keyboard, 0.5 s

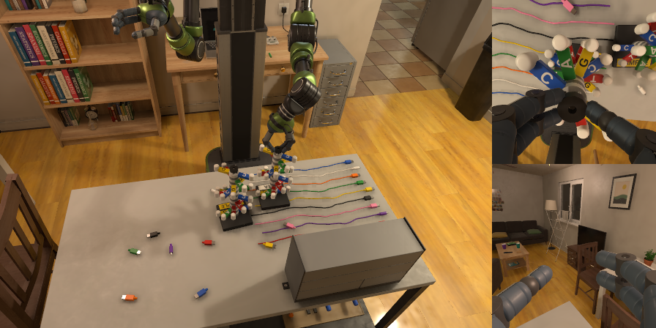R -310 380 863, -42 3 -91, -90 -14 41, 44, tips 0 -31 146, 12 30 147, -12 30 146. L 132 794 855, 1 100 0, -98 1 -20, 19, tips 0 19 144, 12 -17 146, -12 -18 146. Base. Camera 1837, 2 72 70, 100 -2 0

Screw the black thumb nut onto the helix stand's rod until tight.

L> f1 w1 e15 z4 thumb 0 14 4 index 0 -12 3 middle 0 -11 2
